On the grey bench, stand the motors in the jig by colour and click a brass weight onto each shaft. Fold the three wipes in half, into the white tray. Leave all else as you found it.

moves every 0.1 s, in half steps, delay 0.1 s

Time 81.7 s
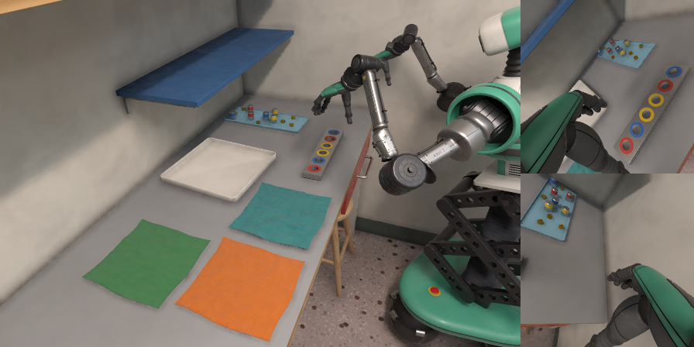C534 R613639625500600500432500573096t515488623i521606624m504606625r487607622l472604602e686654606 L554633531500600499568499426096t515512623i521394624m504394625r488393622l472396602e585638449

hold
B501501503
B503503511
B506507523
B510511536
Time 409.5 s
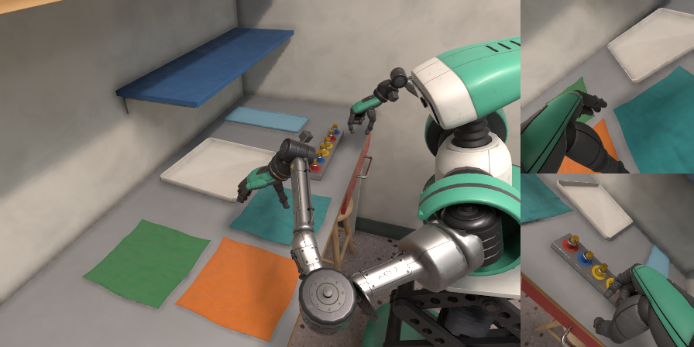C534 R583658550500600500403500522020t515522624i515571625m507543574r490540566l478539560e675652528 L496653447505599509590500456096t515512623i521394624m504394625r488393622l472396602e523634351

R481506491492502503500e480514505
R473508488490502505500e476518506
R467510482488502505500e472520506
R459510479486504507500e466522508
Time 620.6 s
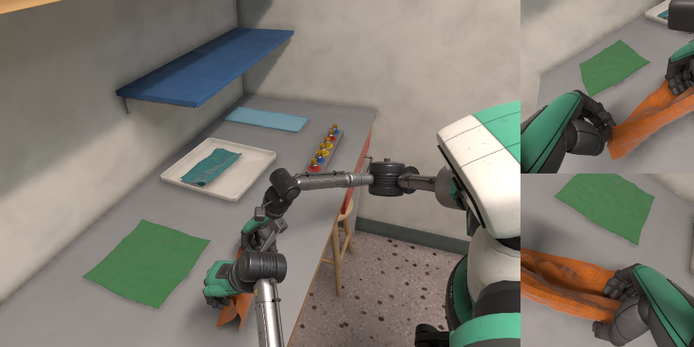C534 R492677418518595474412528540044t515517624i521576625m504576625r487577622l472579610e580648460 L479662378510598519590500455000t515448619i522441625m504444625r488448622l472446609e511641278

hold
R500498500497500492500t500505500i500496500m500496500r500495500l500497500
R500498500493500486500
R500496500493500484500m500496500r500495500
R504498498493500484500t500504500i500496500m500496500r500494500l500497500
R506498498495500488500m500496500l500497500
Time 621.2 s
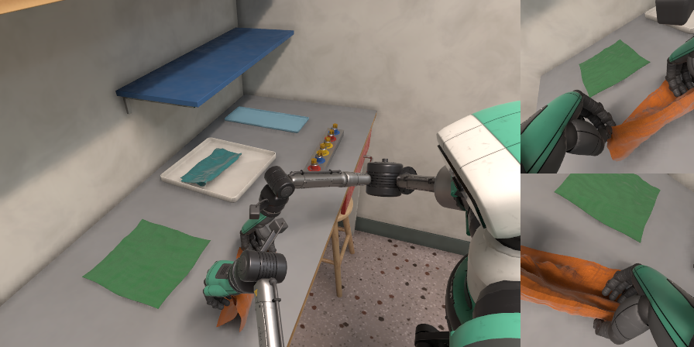C534 R493677418526592470415537538035t515522624i521572625m504572625r487571622l472576610e576647458 L479662378510598519590500455000t515448619i522441625m504444625r488448622l472446609e511641278

R506498498497500492500t500503500i500497500m500496500r500494500l500497500
R506496498498500496500t500503500i500497500m500496500r500494500l500496500
R506496498t500503500i500497500m500496500r500494500l500496500
R508496497t500503500i500497500m500496500r500494500l500496500
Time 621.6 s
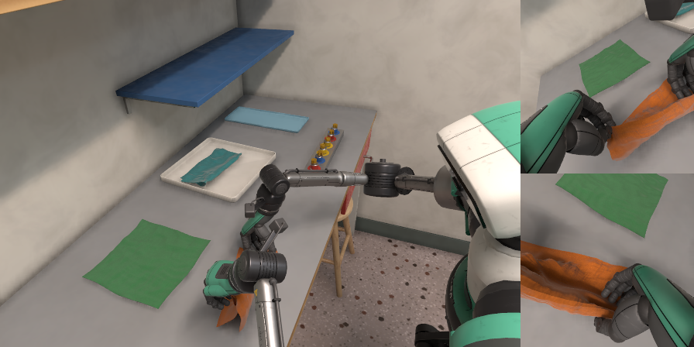C534 R494676418531590468417542538027t515526624i521568625m504567625r487564622l472572610e576647458 L479662378510598519590500455000t515448619i522441625m504444625r488448622l472446609e511641278

R508496495t500504500i500497500m500496500r500494500l500495500
R508496495502500502500i500497500m500496500r500494500l500494500
R508496495t500504500i500497500m500496500r500494500l500494499
R508496497502500502500t500504500i500497500m500496500r500494500l500494499
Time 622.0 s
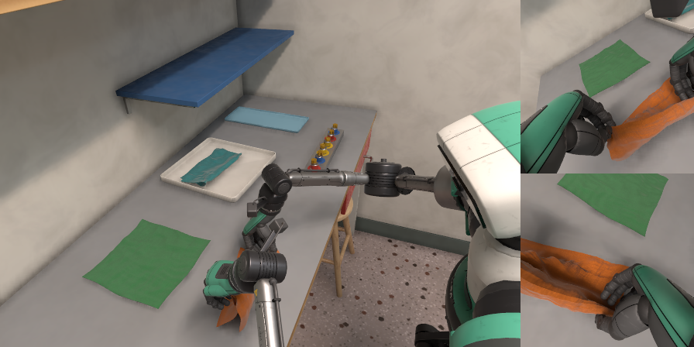C534 R496676417530590469417541538019t515529624i521564625m504562625r487557622l472565610e577647458 L479662378510598519590500455000t515448619i522441625m504444625r488448622l472446609e511641278

R506496498500500504500t500504500i500497500m500496500r500494500l500494500
R506496498500500504500t500504500i500497500m500496500r501494499
R506496498502500504500t500504500i500496500m500496500r501495499l501495500
R506496498502500504500t500504500m500495500l501494500
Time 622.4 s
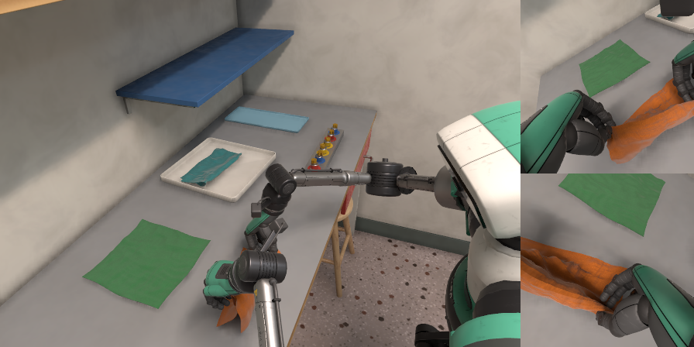C534 R497675416528591469416539538010t515534624i521561625m504557625r487549622l472559609e578647459 L479662378510598519590500455000t515448619i522441625m504444625r488448622l472446609e511641278

R504498498502500506500t500504500i500496500m500495500l500494500
Rt500504500i500496500m500495500l500495500
Rt500505500i500496500m500495500l500495500
Rt500505500i500496500m500495500
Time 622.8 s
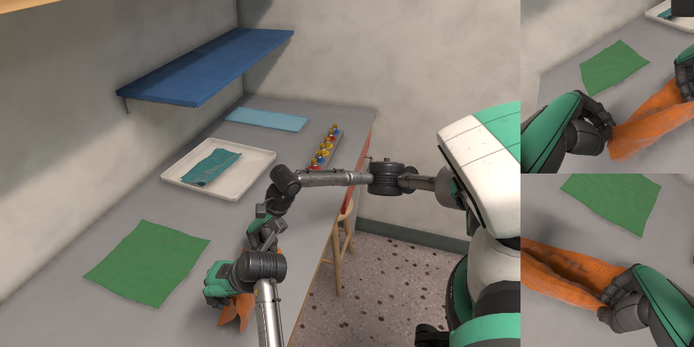C534 R497675416525592471415536539001t515538625i521557625m504552625r488547621l472552609e579647460 L479662378510598519590500455000t515448619i522441625m504444625r488448622l472446609e511641278

Rt500506500i500495500m500495500
Rt500507500i500494500
Rt500503499i500493499
Ri500491498
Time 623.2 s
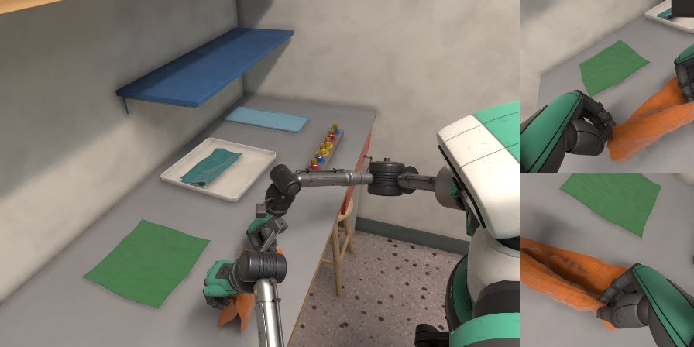C534 R497675416526592471415536539000t515537627i521555627m504550627r488547621l472549609e579647460 L479662378510598519590500455000t515448619i522441625m504444625r488448622l472446609e511641278

Rt501513496m500495497
hold
hold
hold
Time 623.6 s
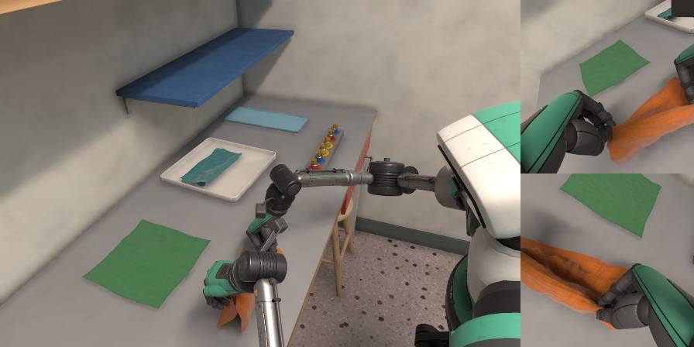C534 R497675416526592471415536539000t515536626i522551626m503551627r488547621l472549609e579647460 L479662378510598519590500455000t515448619i522441625m504444625r488448622l472446609e511641278

hold
Rt501519495i499493498m501493497
R502498500t502525493i498490496m502492496
R500492500502500502500t502528491i498488495m502491495
R500486500502500506500
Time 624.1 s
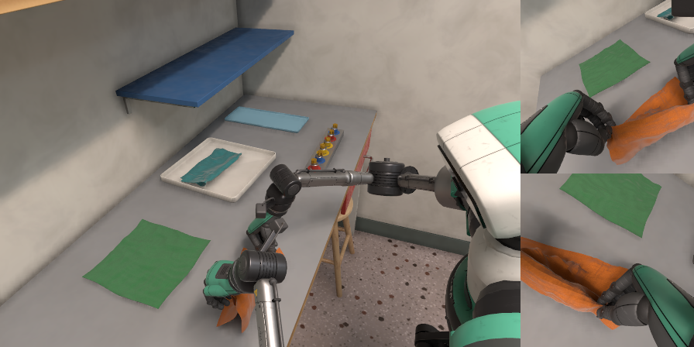C534 R497674416525592471415536539000t515539626i521554627m504552628r488547621l472549609e579647460 L479662378510598519590500455000t515448619i522441625m504444625r488448622l472446609e511641278

R500480500503500508500
R502478500503500508500
R500480500505500508500
R500484500505500508500
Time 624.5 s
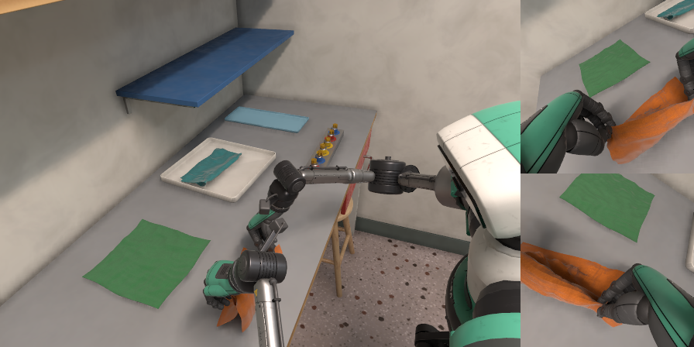C534 R497670416520594473413530540000t515539626i522554627m504553628r488547621l472549609e580646461 L479662378510598519590500455000t515448619i522441625m504444625r488448622l472446609e511641278

R500490500
hold
hold
hold
R498494500500498502500e500492504 L498496500498500502500
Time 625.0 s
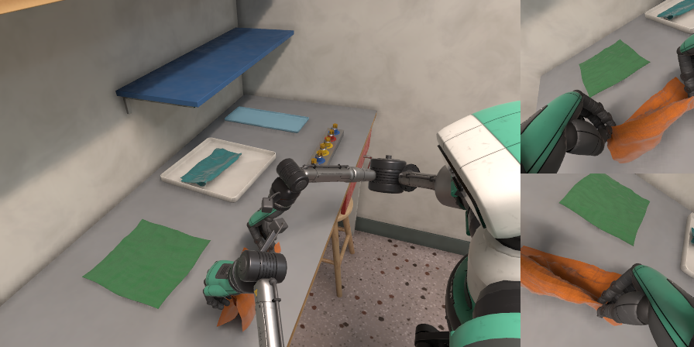C534 R497669417518595474413528540000t515539626i522554627m504553628r488547621l472549609e580646461 L479662378510598519590500455000t515448619i522441625m504444625r488448622l472446609e511641278

R498490502502496504500 L498494502
R496482506504494506500 L496490502496500502500
R495476508507494508500 L494486502494500502500
R493468509509492511500 L490480505494500504500
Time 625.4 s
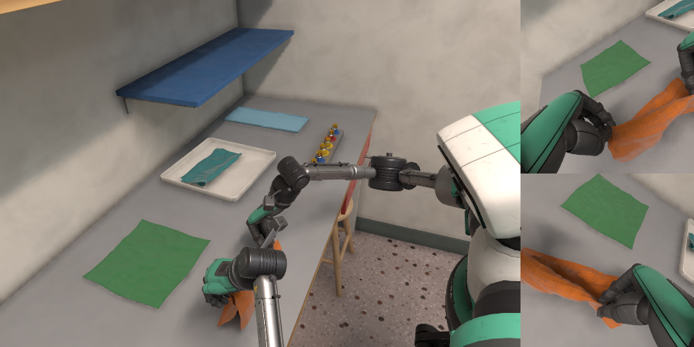C534 R496666418515596477410523538000t515539626i522554627m504553628r488547621l472549609e580644462 L478660379508598516590500455000t515448619i522441625m504444625r488448622l472446609e510640280

R491464509511490513500 L490476507494500506500
R489460511511490515500 L488474507495500508500
R489460511511492515500 L486472507495500508500
R489462511509494515500 L486472507497500508500
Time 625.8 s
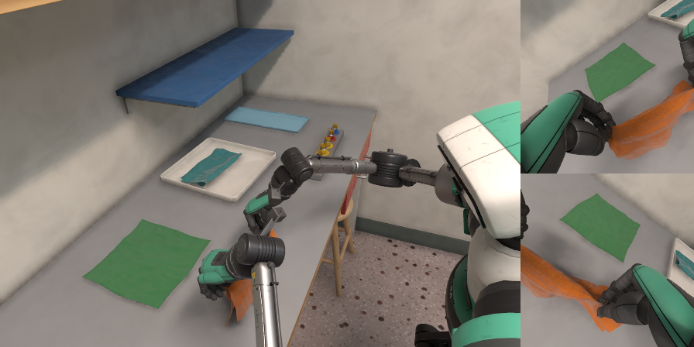C534 R493659420507599485406511533000t515539626i522554627m504553628r488547621l472549609e580641463 L475655380503599512589502455000t515448619i522441626m504444625r488448622l472446609e508637283

R487460509507496516500 L486470507499500510500
R485460509507498518500 L486472505501500510500
R485460509509500517500 L486472505503500510500
R484464507507500518500 L488476505505500508500
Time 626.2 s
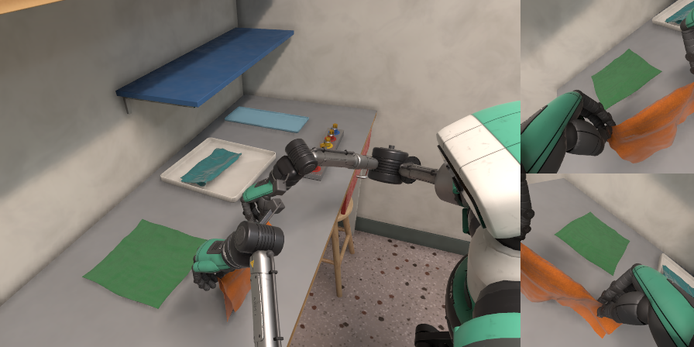C534 R490651422495599491405499532000t515539626i522554627m504553628r488547621l472549609e580639464 L472650381497599512589508455000t515448619i522441626m504444625r488448622l472446609e507635285

R484466507507500516500 L490478505505500508500
R488472507505500512500 L492482503503500508500
R492476503505500510500 L494486502502500506500
R494484502503500508500 L496490502
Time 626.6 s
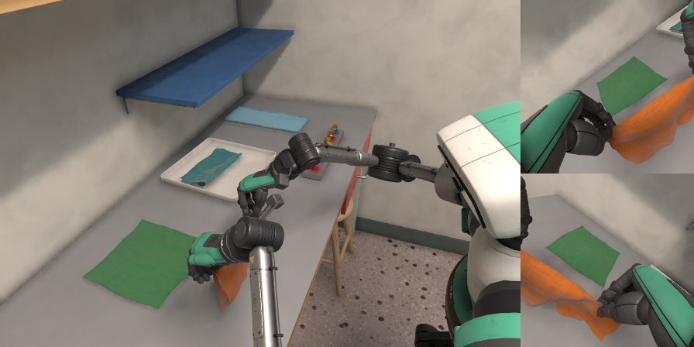C534 R487645423486599494406489531000t515539626i522554627m504553628r488547621l472549609e580638464 L470646382492599514588513455000t515448619i522441625m504444625r488448622l472446609e507635285

R496490502502500506500
L498496500500500502500
hold
hold
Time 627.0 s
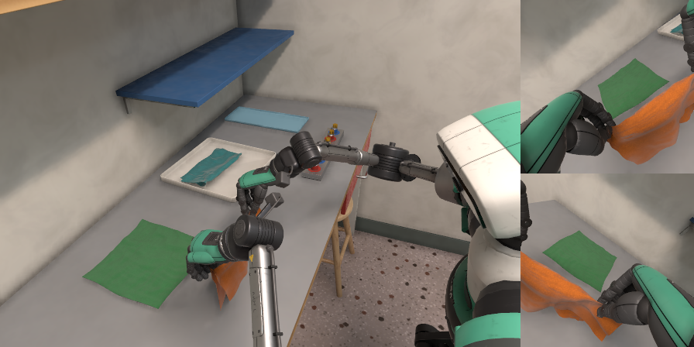C534 R486644424484599495406486531000t515539626i522554627m504553628r488547621l472549609e580638464 L469645382491599515588514455000t515448619i522441625m504444625r488448622l472446609e507634286

hold
hold
hold
hold
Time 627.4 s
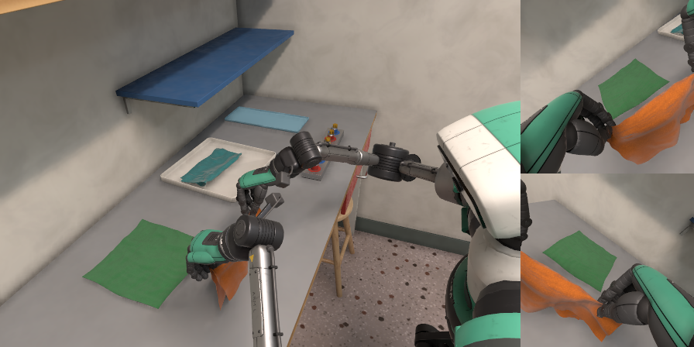C534 R486644424484599495406486531000t515539626i522554627m504553628r488547621l472549609e580638464 L469645382491599515588514455000t515448619i522441625m504444625r488448622l472446609e507634286

hold
hold
R502498498 L504498498
R506498498502500504500 L506498498502500504500
R510496497505500508500 L508498495505500508500
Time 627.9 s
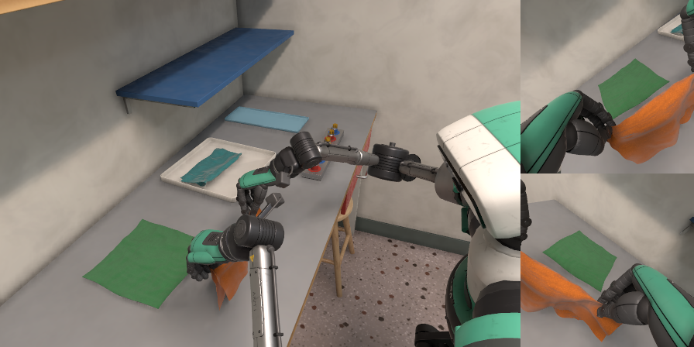C534 R487644423483598496406485531000t515539626i522554627m504553628r488547621l472549609e581638465 L470645382490598515588515455000t515448619i522441625m504444625r488448622l472446609e507635285

R514498499505500510500e519498513 L512498493505500510500
R518496497505500512500 L515498491505500510500
R520496497505500512500 L515496489505500512500e508500473
R520496497507500514500 L515496489507500514500e508498473
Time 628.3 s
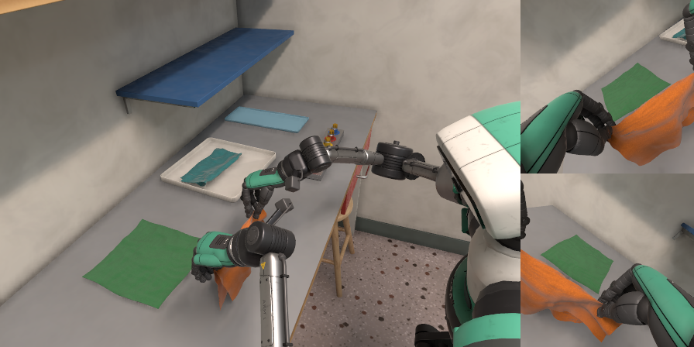C534 R490643423475597499408477531000t515539626i522554627m504553628r488547621l472549609e585638467 L472645380483597518587523456000t515448619i522441625m504444625r488448622l472446609e508635281

R518496497507500514500 L515496489507500514500
R516500497505500512500 L515500491505500512500
R512496497503500508500 L510496493505500510500
R510498499502500506500 L508498495
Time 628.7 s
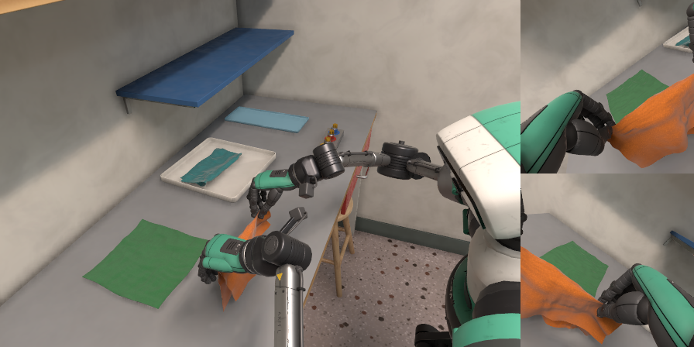C534 R492643423467594502410468530000t515539626i522554627m504553628r488547621l472549609e589639469 L474644379475594522584532457000t515448619i522441625m504444625r488448622l472446609e510636277

R506498500502500504500 L504498496502500504500
R504500500
L500500498
hold
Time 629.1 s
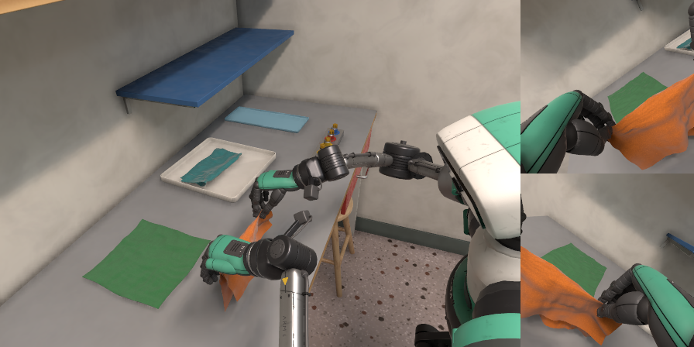C534 R493642423466594503411466530000t515539626i522554627m504553628r488547621l472549609e590639469 L475644378473594523584534458000t515448619i522441625m504444625r488448622l472446609e510636276

hold
hold
R500498502
hold
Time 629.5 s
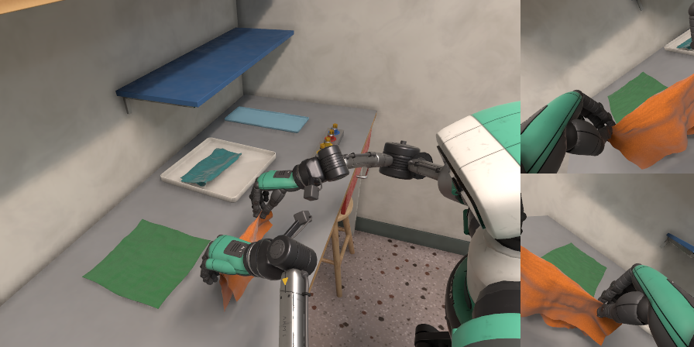C534 R493642423466594503411466530000t515539626i522554627m504553628r488547621l472549609e590639469 L475644378473594523584534457000t515448619i522441625m504444625r488448622l472446609e510636276

hold
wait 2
B502497500
B505491499
B511483498
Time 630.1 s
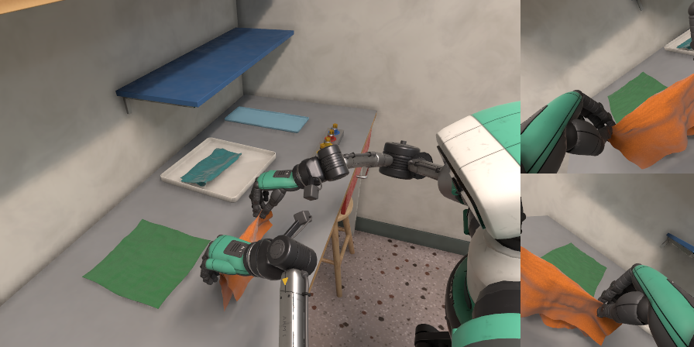C534 R493642423466594503411466530000t515539626i522554627m504553628r488547621l472549609e590639471 L475644379473594523584534458000t515448619i522441625m504444625r488448622l472446609e510636277

B516474497
B521466496
B525458495
B529452494
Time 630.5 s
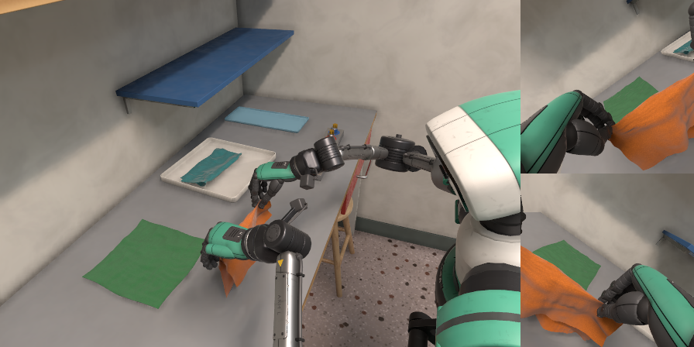C534 R492642437466594504411466530000t515539626i522554627m504553628r488547621l472549609e589639486 L473644393474594523583534457000t515448619i522441625m504444625r488448622l472446609e507636293

B533447493
B535443493
B537439493
B538437493
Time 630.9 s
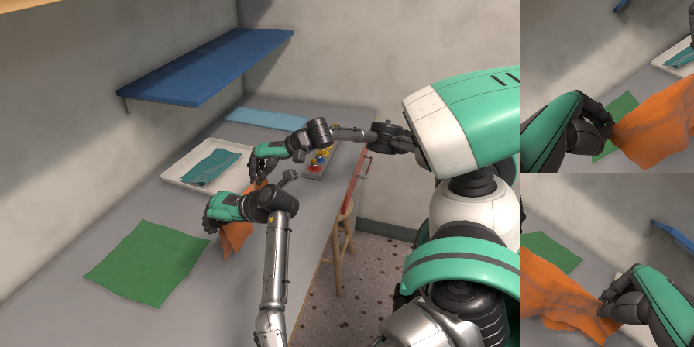C534 R490642465466594504411466532000t515539626i522554627m504553628r488547621l472549609e587639513 L470644421474594524583534455000t515448619i522441625m504444625r488448622l472446609e502636322

B539436492
B538437492
B537439492
B535442493
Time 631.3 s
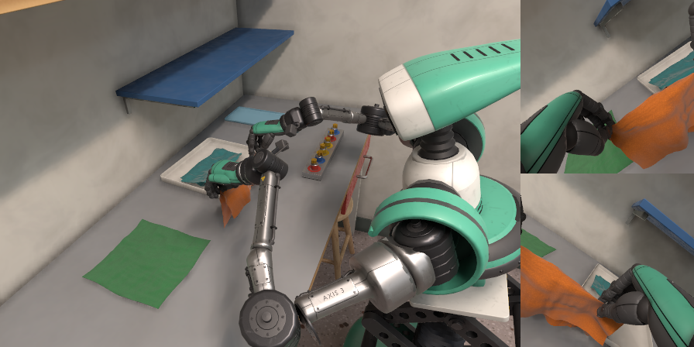C534 R488643498466594505412466534000t515539626i522554627m504553628r488547621l472549609e587639543 L467644455475594524582534453000t515448619i522441625m504444625r488448622l472446609e497636354

B533446493
B530451494
B526458495
B522465496
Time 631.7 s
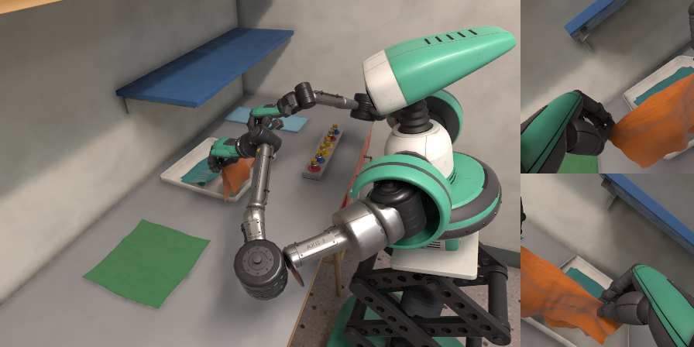C534 R487643525466594505413466536000t515539626i522554627m504553628r488547621l472549609e587639567 L466644482475594524581534452000t515448619i522441625m504444625r488448622l472446609e494636379

B517473497
L502498494500500500500 B512481498
B506489499
hold
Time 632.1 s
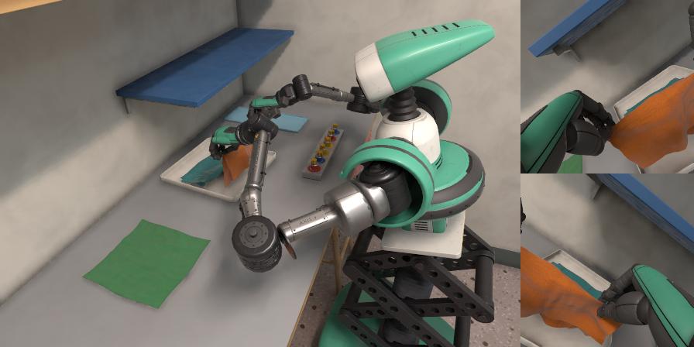C534 R486643538466594505413467536000t515539626i522554627m504553628r488547621l472549609e587639577 L465644495475594524580534451000t515448619i522441625m504444625r488448622l472446609e493636390

hold
hold
hold
hold
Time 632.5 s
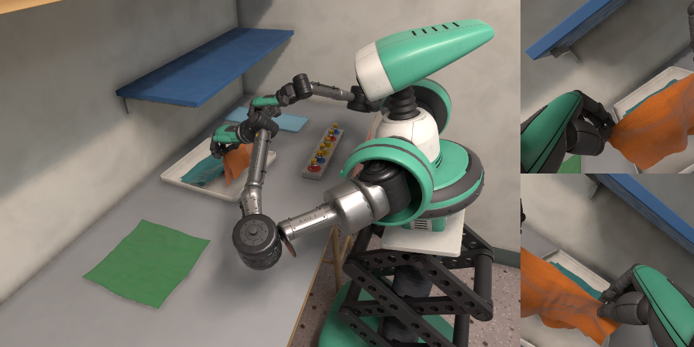C534 R487642538466594506413466536000t515539626i522554627m504553628r488547621l472549609e587639577 L465644495475594525580534451000t515448619i522441625m504444625r488448622l472446609e493636390

hold
hold
hold
hold
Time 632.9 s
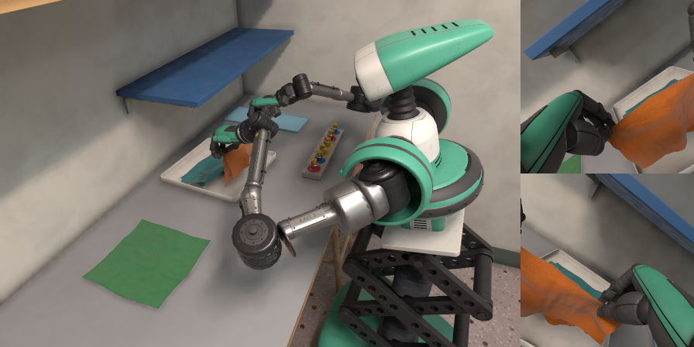C534 R487642538466594506413466536000t515539626i522554627m504553628r488547621l472549609e587639577 L465644495475594525580534451000t515448619i522441625m504444625r488448622l472446609e493636391

hold
hold
hold
hold
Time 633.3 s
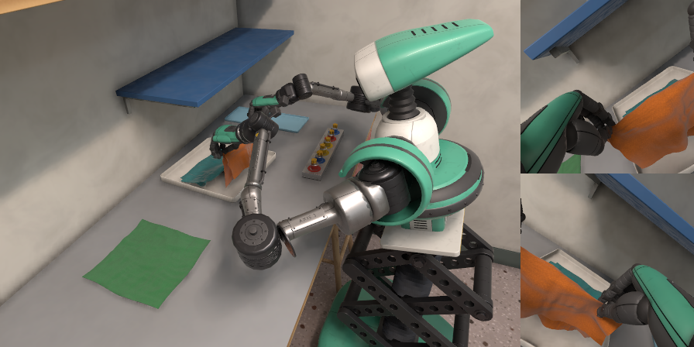C534 R487642538466594506413466536000t515539626i522554627m504553628r488547621l472549609e587639577 L465644495475594525580534451000t515448619i522441625m504444625r488448622l472446609e493636391

hold
hold
hold
hold
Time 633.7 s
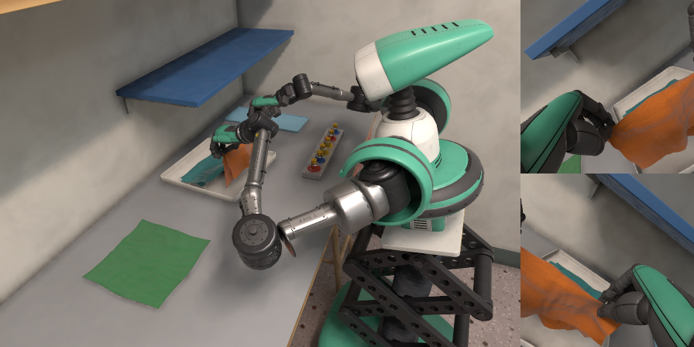C534 R487642538466594506413466536000t515539626i522554627m504553628r488547621l472549609e587639577 L465644495475594525580534451000t515448619i522441625m504444625r488448622l472446609e493636391

hold
hold
hold
hold
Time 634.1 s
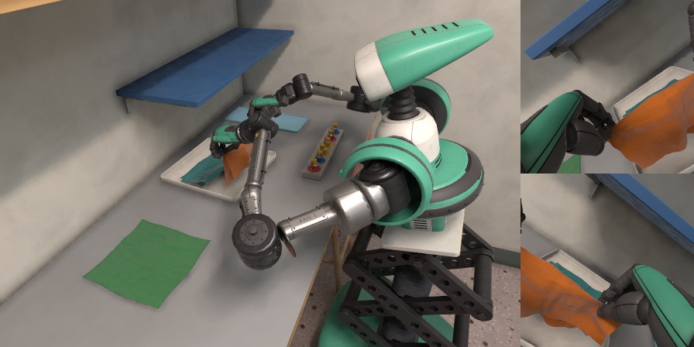C534 R487642538466594506413466536000t515539626i522554627m504553628r488547621l472549609e587639577 L465644495475594525580534451000t515448619i522441625m504444625r488448622l472446609e493636391

hold
hold
R494500506 L494500504500500502500
R489502513502500504500 L487500513502500504500
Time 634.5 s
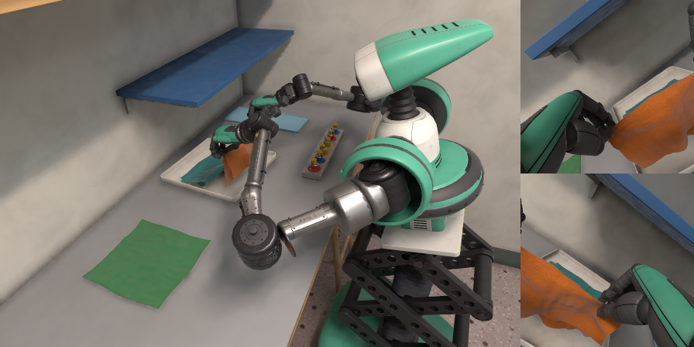C534 R486642538466594506413466536000t515539626i522554627m504553628r488547621l472549609e587639577 L465644496475594525580534451000t515448619i522441625m504444625r488448622l472446609e493636391

R479502521502500506500 L477502522502500506500
R470504530505500508500 L470504530504500506500
R460504539505500510500 L460504539505500510500
R455506545507500512500 L455506543507500512500
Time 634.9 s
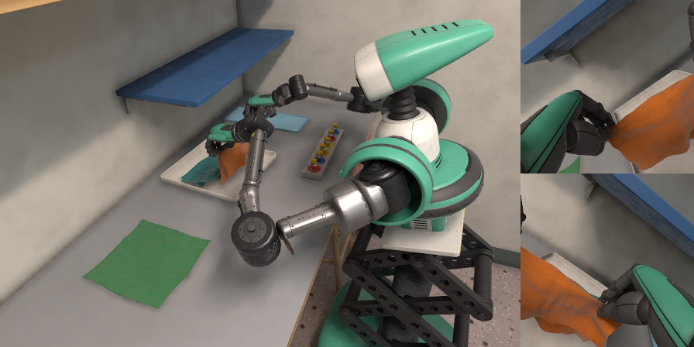C534 R480643544462592508415461536000t515539626i522554627m504553628r488547621l472549609e587640577 L459645501471592527579539452000t515448619i522441625m504444625r488448622l472446609e492638395

R453506547507500514500 L451506545507502512500
R451508547507502514500 L449506545507502512500
R447508544507502512500e488502495 L445506544507500512500e496504532
R445506542507500510500 L443508542507500512500e496502532
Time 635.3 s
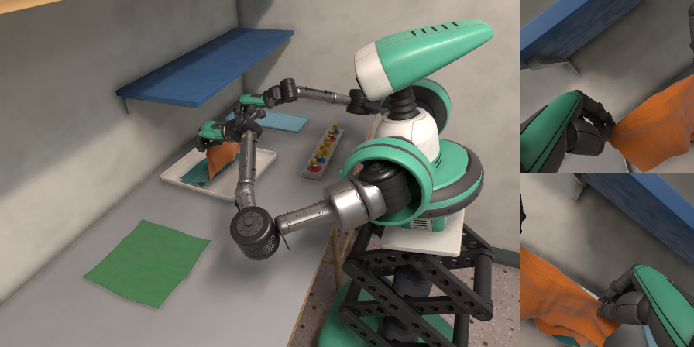C534 R470645553455588512419453534000t515539626i522554627m504553628r488547621l472549609e585642576 L448646510464588530575546453000t515448619i522441625m504444625r488448622l472446609e491640402

R442504540505500510500 L440506538505500510500
R440508538505500510500 L440506536505500510500
R440508538505500510500 L440506534505500510500
R442508536505500510500 L440508532505500510500
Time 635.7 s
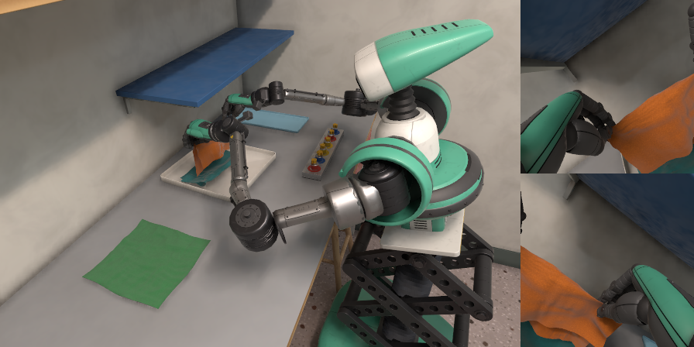C534 R458646560450585515421448533000t515539626i522554627m504553628r488547621l472549609e580642573 L436647518459585533572552454000t515448619i522441625m504444625r488448622l472446609e490640409

R446508532505500510500 L444510530505500508500
R452510527 L450512525504500506500
R461514523502500504500 L457516521e502498526
R471518518 L467520516502498504500e501498520
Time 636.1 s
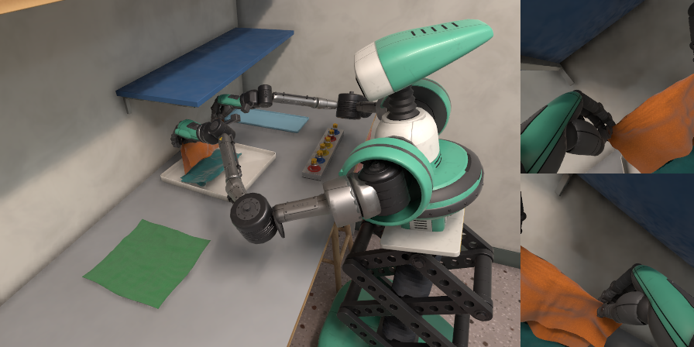C534 R447648565446583516423444532000t515539626i522554627m504553628r488547621l472549609e574643569 L426650523456583535570556455000t515448619i522441625m504444625r488448622l472446609e490641416

R485524511 L481524509e503504512
R494528506 L492526503500500500500
R502530500500502498500 L500528498498500496500
R508530495498500496500 L508532493498500496500
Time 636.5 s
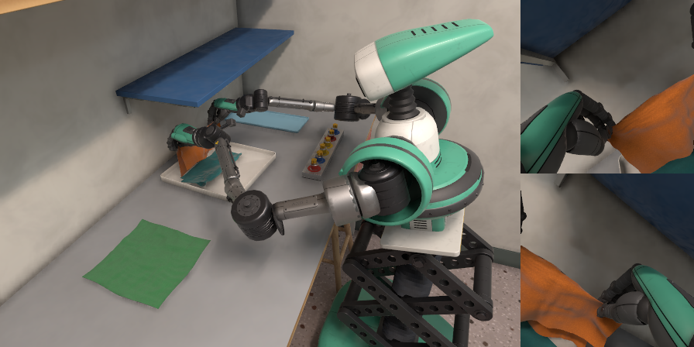C534 R445654567447583516423444532000t515539626i522554627m504553628r488547621l472549609e573645568 L423655524456583535570556456000t515448619i522441625m504444625r488448622l472446609e491641417

R516530493498500494500e512504505 L513532491498500494500
R521530491496500494500e517504509 L519530489498500494500
R525526486496500494500 L523526484495500492500
R529526486495500492500 L527528482495500492500
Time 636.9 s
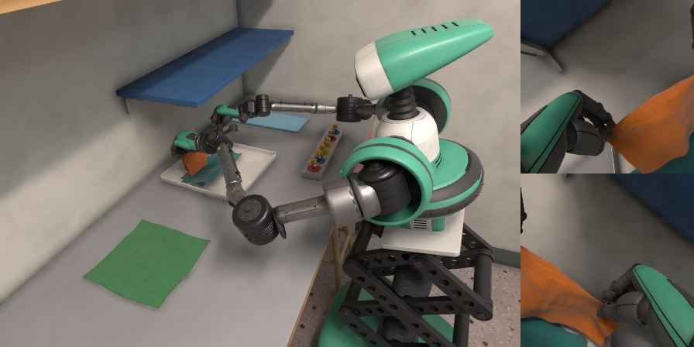C534 R449660565450585514421448533000t515539626i522554627m504553628r488547621l472549609e576646569 L427661522460585533573552455000t515448619i522441625m504444625r488448622l472446609e492644415

R531522484495500492500 L529522482495500492500
R533520484495500490500 L531518482495500492500
R535516482495500490500 L533514480495500492500
R535512482495500492500 L535512480495500492500
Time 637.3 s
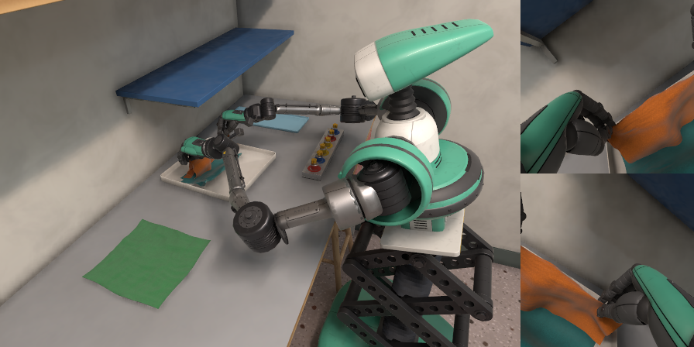C534 R455664561455588512418454534000t515539626i522554627m504553628r488547621l472549609e580648571 L433665519464588531575547453000t515448619i522441625m504444625r488448622l472446609e492646411

R537512482495500492500 L535512480495500492500
R537510482497500492500 L535510480495500492500
R535508482497500492500 L535510480495500492500e501498480
R533508482495500492500 L533508480495500492500e501496480
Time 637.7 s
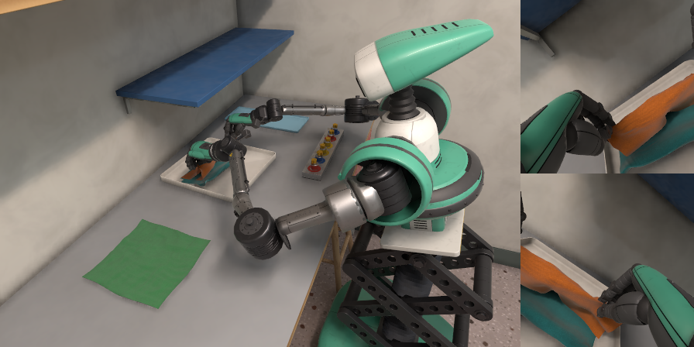C534 R462666558459591510416458535000t515539626i522554627m504553628r488547621l472549609e584648572 L441668515469591528577542452000t515448619i522441625m504444625r488448622l472446609e493647407

R529508484495500492500 L527506484496500494500e501498484
R525506488 L523506486498500496500e501500488
R517504491498500496500 L515504491498500496500
R510502495 L510502493
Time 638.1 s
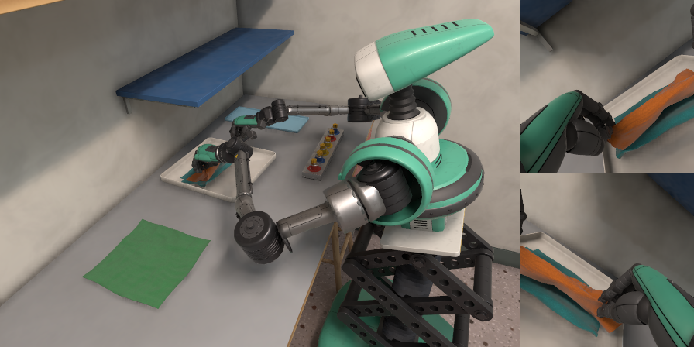C534 R468668555462592508415462536000t515539626i522554627m504553628r488547621l472549609e586649573 L446669513472592527579538452000t515448619i522441625m504444625r488448622l472446609e493646404

L504500498
hold
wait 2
R504500500 L504500498
R508502497500500498500 L506500496498500498500
